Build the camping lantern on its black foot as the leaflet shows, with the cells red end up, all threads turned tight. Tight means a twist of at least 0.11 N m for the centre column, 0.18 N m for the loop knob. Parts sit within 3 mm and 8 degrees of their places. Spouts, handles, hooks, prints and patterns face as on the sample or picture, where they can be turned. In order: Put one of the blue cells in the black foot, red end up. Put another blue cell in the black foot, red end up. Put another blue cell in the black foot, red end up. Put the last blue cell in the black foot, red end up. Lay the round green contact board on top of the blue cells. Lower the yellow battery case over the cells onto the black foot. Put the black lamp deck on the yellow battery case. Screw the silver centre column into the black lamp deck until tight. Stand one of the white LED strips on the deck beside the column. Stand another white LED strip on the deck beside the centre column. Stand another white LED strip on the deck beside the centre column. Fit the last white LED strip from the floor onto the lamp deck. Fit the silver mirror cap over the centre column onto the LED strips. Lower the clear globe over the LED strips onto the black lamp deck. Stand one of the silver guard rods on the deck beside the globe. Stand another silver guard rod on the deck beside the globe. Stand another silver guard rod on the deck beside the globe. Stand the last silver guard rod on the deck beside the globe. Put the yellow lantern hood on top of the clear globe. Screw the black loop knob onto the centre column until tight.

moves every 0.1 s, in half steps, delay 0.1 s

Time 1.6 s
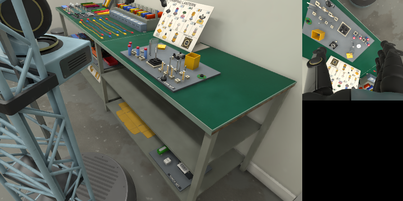C537 R492541508500600500406500535152t500408676i530590678m500590678r470590678e449414417

hold
Ri500503499r500503499
Ri500513494r500513494
Ri500520490r500520490
Ri500528482r500528482
Ri500522485r500522485
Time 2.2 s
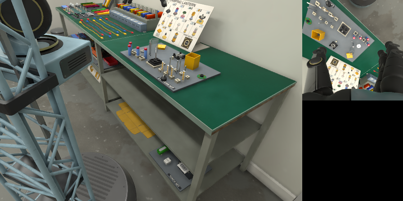C537 R492541508500600501406500535152t500408676i530609669m500590678r470609669e449414417

Ri500515489r500515489
Ri500508494r500508494
hold
Rt500496498i500502497m500498500r500502497
Rt500493495i500502498r500502498
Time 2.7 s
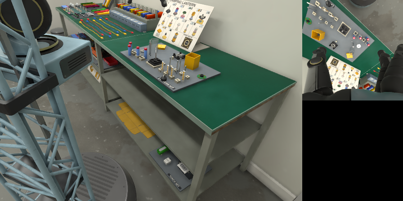C537 R492541508500600501406500535152t500407676i530624657m500590678r470624657e449414417

Rt500500499m500483505
Rt500526510m500483505
Rt500526510m500483505
Rt500526509m500483503
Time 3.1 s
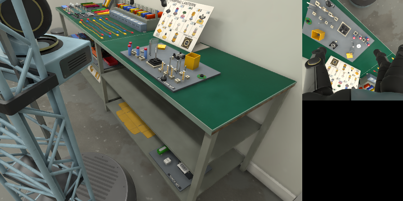C537 R492541508500600501406500535131t500419680i530626655m500573683r470626655e449414417

Rt500518505m500483503
Rt500514503m500483502
Rt500510501m500483501
Rt500507500m500483500
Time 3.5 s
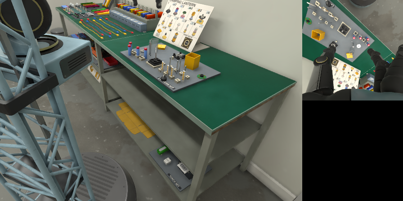C537 R492541508500600501406500535093t500437685i530626655m500554686r470626655e449414417

Rt500507500m500486500
Rt500509500m500489499
Rt500510499m500492498
Rt500510498
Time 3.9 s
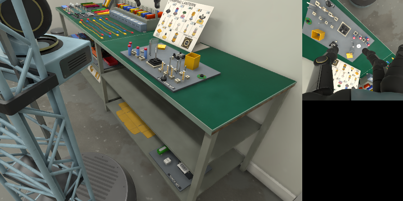C537 R492541508500600501406500535069t500446685i530626655m500538685r470626655e449414417

R498494504t500510498m500495498
R493486509t500511498m500495498
R482494520500498502500t500512497m500495498
R471512533502494502500t500511497m500495498
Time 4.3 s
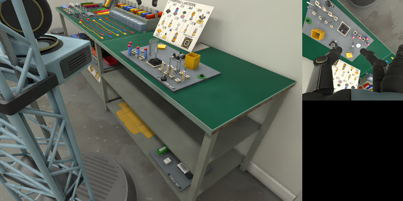C537 R490539510500600501406499535051t500458683i530626655m500532682r470626655e449414417

R461544546502494504500t500510496m500495497
R454572556502494504500t500510495m500495497
R452594559502492504500t500509495m500495497
R452606557502492504500
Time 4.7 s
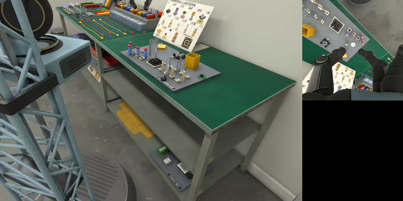C537 R481552521497600501405497530032t500470678i530626655m500526679r470626655e455419427

R454610554502494502500
R457614550504494502500
R461610546504494502500
R466604541502494504500
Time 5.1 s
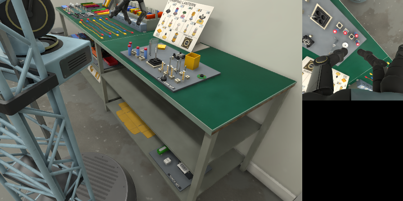C537 R471578532494600502403494525028t500473676i530626655m500525678r470626655e463430443

R473588533502496502500
R479570524
R486548515504498500500
R493534509
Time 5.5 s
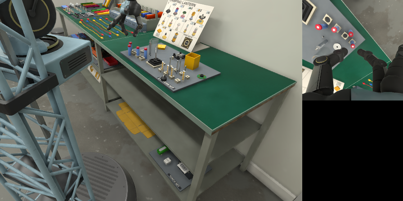C537 R467590537493600502403493524028t500473676i530626655m500525678r470626655e466439454

R498522504
hold
hold
hold
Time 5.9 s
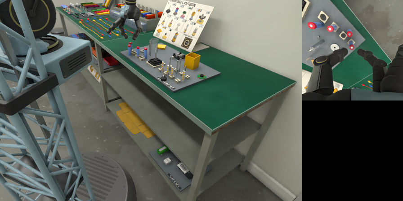C537 R467593537493600503403492523028t500473676i530626655m500525678r470626655e467440455

R500502500
R500510500
R500522500498498500500
R500528502
R500528502500500500500
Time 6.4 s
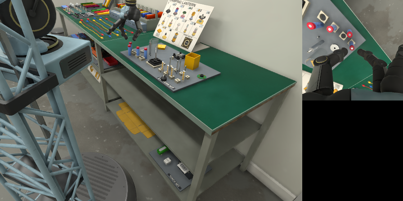C537 R467596537493600502403493523028t500473676i530626655m500525678r470626655e468443458

R500526500
R502524498
R502516500
hold
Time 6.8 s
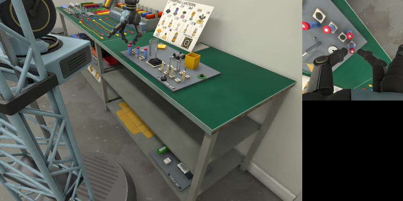C537 R467602537493600502403492523028t500473676i530626655m500525678r470626655e469445460

hold
Rt500506500m500492501
Rm500487497
Rm500486496
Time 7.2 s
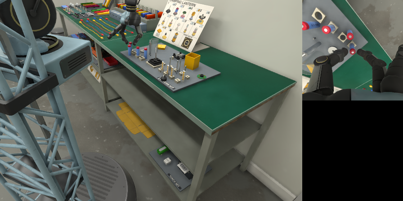C537 R467602537493600502403493523019t500477676i530626655m500519678r470626655e469445460

Rm500485494
Rt500503500m500486494
Rt500506500m500485493
Rt500508499m500485493
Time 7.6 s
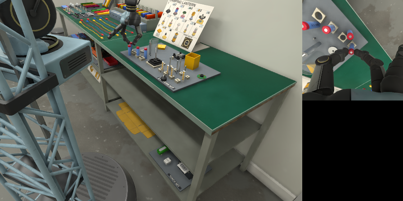C537 R467602537493600502403493523013t500476677i530626655m500512676r470626655e469445460

Rt500512498
Rt500515496
Rt500517494
hold
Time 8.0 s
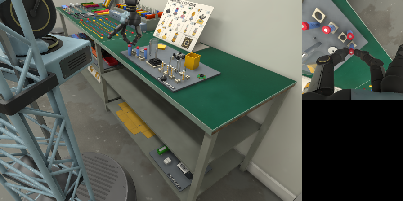C537 R467602537493600502403493523012t500478677i530626655m500513676r470626655e469445460

hold
R500486500
R500474498
R500466498
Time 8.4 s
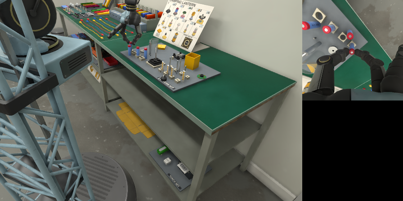C537 R467599537493600502403493523012t500479677i530626655m500514676r470626655e468444459

R498470498
R500482500
hold
hold
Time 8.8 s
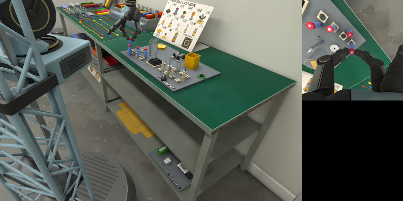C537 R467595537493600502403493523012t500479677i530626655m500514676r470626655e467442457

hold
R500484498
R505470492
R517452476
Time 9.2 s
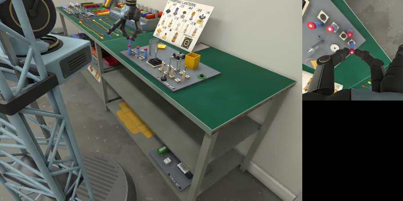C537 R467592537493600502403493523012t500479677i530626655m500514676r470626655e467440455

R530446457498498498500
R549444433
R559450413498498498500
R566458402498498498500
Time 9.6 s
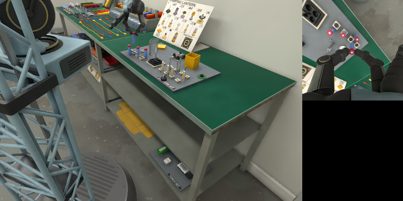C537 R476582524495600502403494522012t500479677i530626655m500514676r470626655e467431442

R569468398498498496500
R573482397498496496500
R574492399498496496500
R571510409496498498500
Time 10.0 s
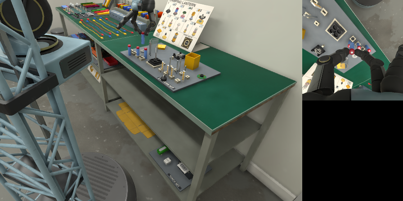C537 R492577503497600502402497519012t500479677i530626655m500514676r470626655e467424426

R562526426496498498500
R551544449
R539554468498498496500
R525556486
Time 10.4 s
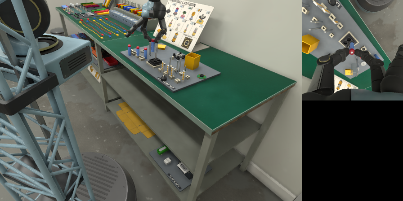C537 R503585492499600500402499518012t500479677i530626655m500514676r470626655e473427424

R512550497
R506538503
R502526504
R500512504
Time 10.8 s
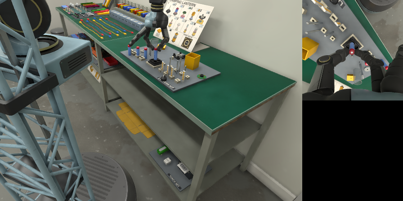C537 R505594492500600500402500518012t500479677i530626655m500514676r470626655e478431428

hold
hold
hold
R498502500
R498504500
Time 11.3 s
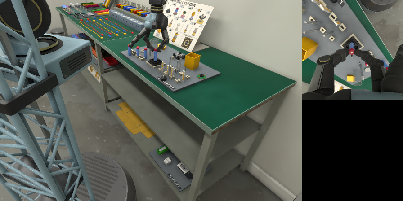C537 R505594492500600500402500518012t500479677i530626655m500514676r470626655e478432429

R500508500
R500512500
R500516500
R500516500
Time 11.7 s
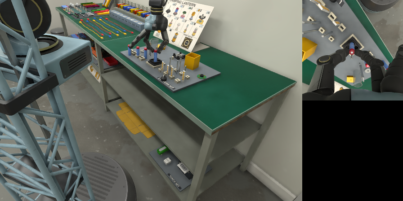C537 R505596492500600500402500518012t500479677i530626655m500514676r470626655e479433430

R500514500
R498514500
R498514500
R500514500
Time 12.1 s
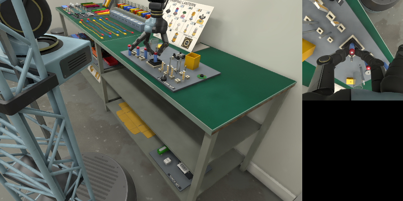C537 R504600492500600500402500518012t500479677i530626655m500514676r470626655e480435432

hold
hold
hold
R500502500
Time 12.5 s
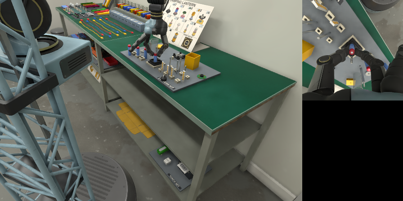C537 R505601492500600500402500518012t500479677i530626655m500514676r470626655e480435432

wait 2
Rt500487500m500507499
Rt500487499
Rt500488498m500507499
Rt500492499m500510501
Rt500501500m500506502
